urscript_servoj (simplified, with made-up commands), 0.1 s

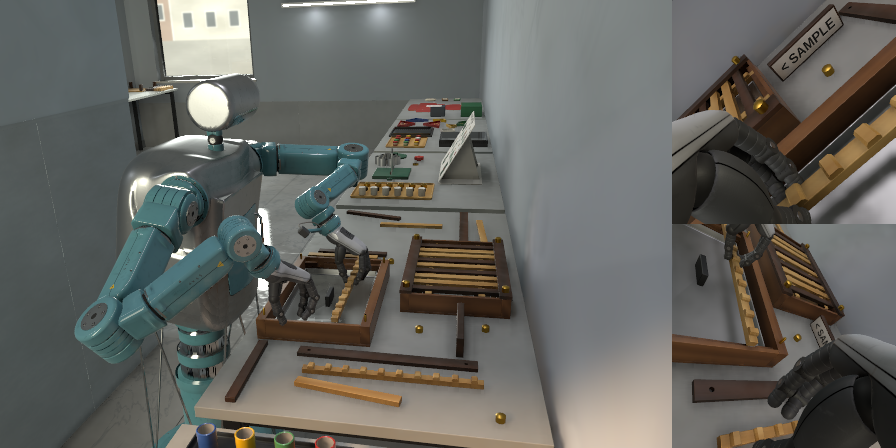R joints 2 60 28 136 87 -86 -11, 371 -319 138, 0 0 -100, 70 72 0, 29, tips 15 24 124, 23 69 126, 6 69 125. L joints 98 20 -102 127 45 -92 110, 428 23 67, -1 -3 -100, -100 1 1, 11, tips 14 -32 124, 24 -58 125, 6 -58 125. Torso joints 230. Base. Camera 689 -1311 686, -21 92 -33, 98 21 -4
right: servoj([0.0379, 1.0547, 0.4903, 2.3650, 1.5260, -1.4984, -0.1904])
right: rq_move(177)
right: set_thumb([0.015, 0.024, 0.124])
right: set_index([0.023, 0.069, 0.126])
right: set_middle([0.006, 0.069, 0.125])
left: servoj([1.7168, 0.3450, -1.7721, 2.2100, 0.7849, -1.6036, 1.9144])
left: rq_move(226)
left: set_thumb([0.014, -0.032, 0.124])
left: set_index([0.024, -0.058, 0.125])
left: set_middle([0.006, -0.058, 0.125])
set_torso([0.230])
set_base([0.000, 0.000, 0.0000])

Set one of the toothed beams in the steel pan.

right: set_thumb([0.015, 0.025, 0.124])
right: set_index([0.024, 0.069, 0.126])
left: servoj([1.7074, 0.3476, -1.7813, 2.2162, 0.7699, -1.6033, 1.9219])
left: rq_move(255)
left: set_thumb([0.016, -0.048, 0.119])
left: set_index([0.023, -0.051, 0.123])
left: set_middle([0.006, -0.050, 0.121])
